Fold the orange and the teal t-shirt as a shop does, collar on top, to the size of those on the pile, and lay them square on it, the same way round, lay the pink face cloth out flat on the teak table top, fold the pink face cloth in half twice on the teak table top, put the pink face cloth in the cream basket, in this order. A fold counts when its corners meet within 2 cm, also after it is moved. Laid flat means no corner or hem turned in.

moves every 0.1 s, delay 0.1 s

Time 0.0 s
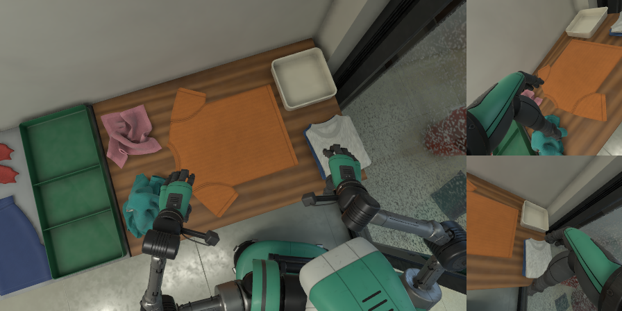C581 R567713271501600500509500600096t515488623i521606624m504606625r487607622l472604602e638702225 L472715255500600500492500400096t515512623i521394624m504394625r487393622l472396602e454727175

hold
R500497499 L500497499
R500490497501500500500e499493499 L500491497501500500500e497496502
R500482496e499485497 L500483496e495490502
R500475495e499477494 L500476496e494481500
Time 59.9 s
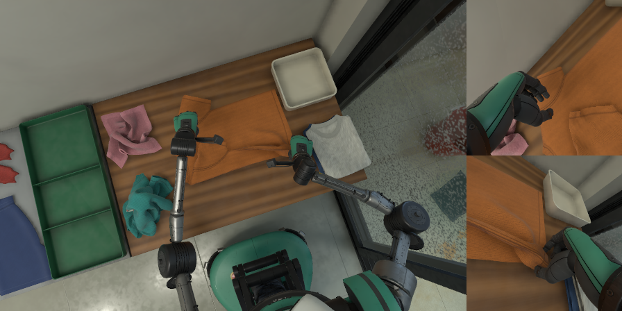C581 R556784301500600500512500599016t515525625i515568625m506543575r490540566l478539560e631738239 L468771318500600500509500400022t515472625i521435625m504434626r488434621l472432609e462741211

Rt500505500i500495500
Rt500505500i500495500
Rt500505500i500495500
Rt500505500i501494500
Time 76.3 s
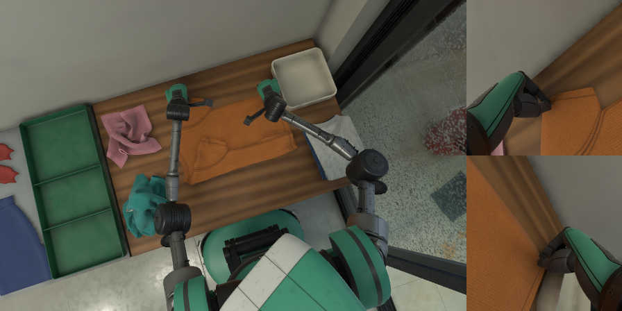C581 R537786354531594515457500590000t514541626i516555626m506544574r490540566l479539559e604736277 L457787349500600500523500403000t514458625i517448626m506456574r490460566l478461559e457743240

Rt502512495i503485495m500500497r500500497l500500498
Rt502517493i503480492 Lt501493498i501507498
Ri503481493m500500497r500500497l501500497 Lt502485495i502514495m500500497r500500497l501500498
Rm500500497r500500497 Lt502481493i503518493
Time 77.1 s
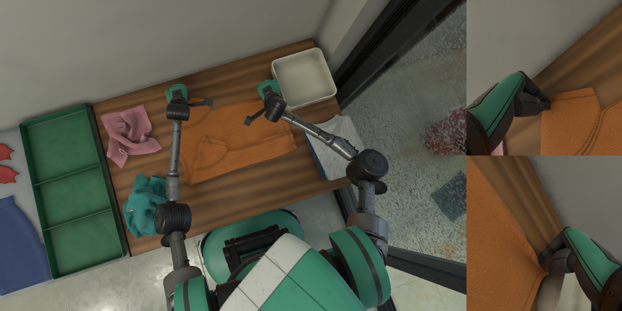C581 R537786354531594514457500590000t511549622i522542623m506544568r490540560l479540555e604736277 L458787349500600500523500403000t513458625i517449625m506456570r490460562l479460556e457743240

Ri498493497m500500497r500501497l500501498 Lm500500497r500500497l500500498
Rm500500497l500501498 Lm500500497l500500498
Rm500500497 Lm500500497r500499497l500499498
Rt509511497m500500497r499501499l500501499 Lm500500497l500499498
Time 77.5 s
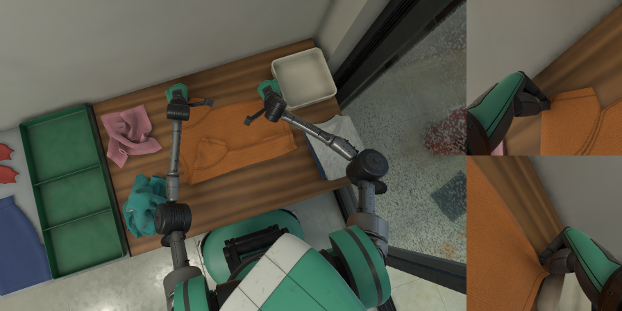C581 R537787354531594514457500590000t507549622i518542622m506545565r490540557l479540552e604736277 L458787349500600500523500403000t513458625i517449625m506456566r490460559l479460553e457743240

Rm500500498 Lm500499498
Rr500502499l500501499 Lm500499498r499499499l500499499
Ri502492496 Ll500499499
Lr500499499
Lr500498499
Rr499501500
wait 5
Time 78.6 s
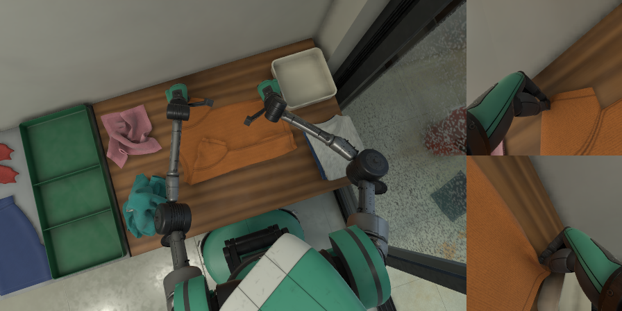C581 R537787354531594514457500590000t507549622i518542622m506545564r490543556l478542551e604736277 L458787349500600500523500403000t513458625i518450625m506455563r490457556l478458551e457743240

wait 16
Li503517493
hold
hold
hold
hold
hold
hold
hold
hold
hold
hold
hold
hold
hold
hold
R500498499 L499499499
R500494499 L500495498
R500490498 L500490497
R500489498 L501486497
R500489497 L502485497
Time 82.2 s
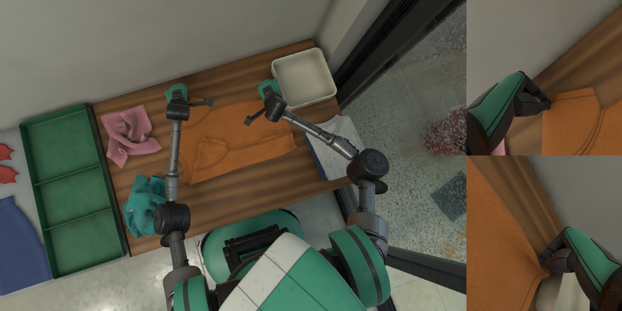C581 R537785354531594514457501590000t507549622i518542622m506545564r490543556l478542551e604736277 L457785349500600500524500403000t513457625i518450625m506455563r490457556l478458551e456743240

R500491498 L502488498
R500495499 L500494499
hold
Lt502498499i499500500m500500501r500500501l501501501
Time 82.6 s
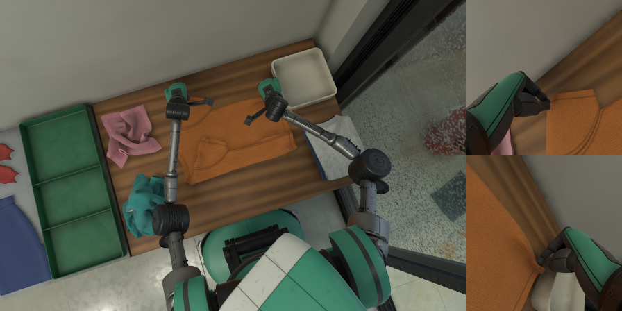C581 R537781353531594514457500590000t507549622i518542622m506545564r490543556l478542551e605735278 L458781348500600500523500403000t512457625i518450625m506455563r490457556l478458551e456743240

L500499499t502499499m500501505r500502505l501502504
Lt502499499m500501508r500502506l501502505
Lt502495498i500505498m500501506
Lm500500504r500501503l500500503
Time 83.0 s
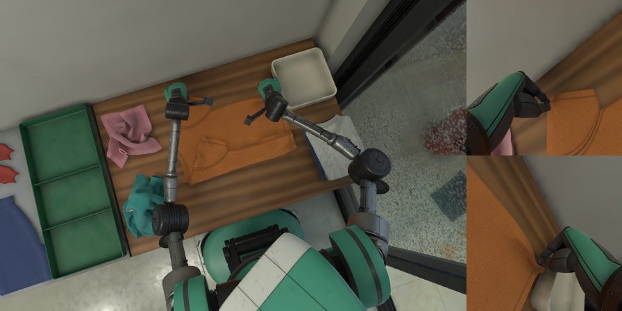C581 R537781353531594514457500590000t507549622i518542622m506545564r490543556l478542551e605735278 L458781348500600500523500403000t513459625i517448626m506456567r490459560l479460555e455743239

Lt502494498i501505498m500500501l500500501
Lt502493498i501506498m500500499r499500500
Lr500499499l500500499
Lt502494498i501505499m500500498r500499498l500500498
hold
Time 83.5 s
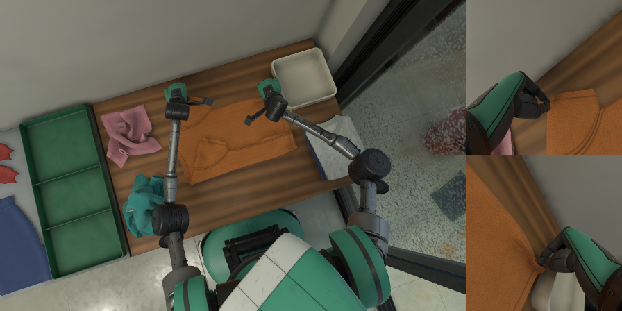C581 R537782353531594514457501590000t507549622i518542622m506545564r490543556l478542551e605735278 L458781348500600500523500403000t513459625i517448626m506456570r490459562l478460556e455743239

hold
Lt502495498i501504498
hold
hold
